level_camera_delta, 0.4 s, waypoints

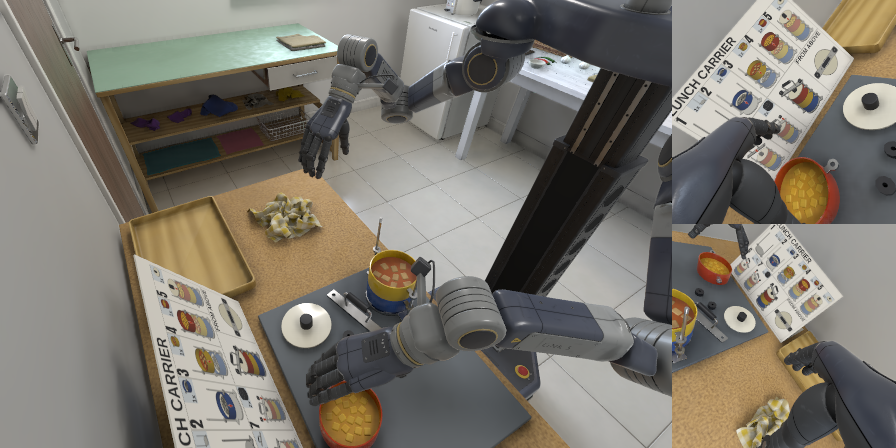R -1 459 696, 0 100 0, -57 0 -82, 96, tips 15 -12 123, 21 106 124, 4 106 125, -13 107 122, -28 104 102. L 45 565 243, -3 100 1, 100 3 4, 96, tips 17 25 118, 22 -117 119, 4 -120 123, -14 -118 117, -33 -115 95. Base. Camera 707, 1 69 72, 100 -2 0

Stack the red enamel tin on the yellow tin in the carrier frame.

R500500501 L491554475498506500500t500500500i500501500m498501500l500501501 B500500500
